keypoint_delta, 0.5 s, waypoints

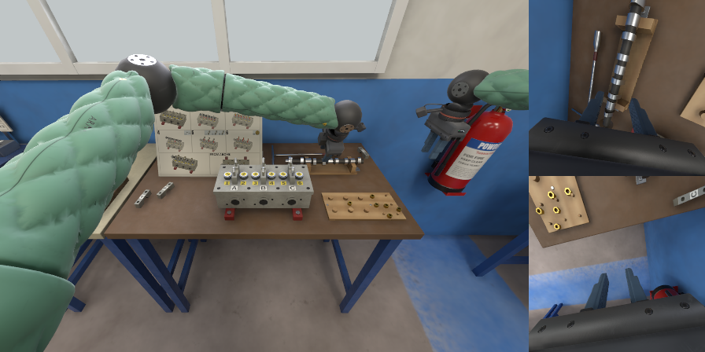R 557 381 585, 0 100 0, 1 0 100, 31. L 225 425 649, -1 89 46, 1 46 -89, 46. Base. Head 0 39. Camera 532, 0 64 77, 100 1 0

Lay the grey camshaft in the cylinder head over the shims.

R499500500 L515527505499497511499492508 B500500500
